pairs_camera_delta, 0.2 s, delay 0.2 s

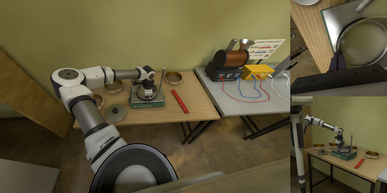R 19 12 751, 1 64 77, -6 -77 64, 2. Base. Camera 675, 0 -64 -77

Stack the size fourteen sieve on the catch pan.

position x=+0 y=+1 z=+1 rotation rx=+0.2 ry=-0.1 rz=+0.0 grip=+31
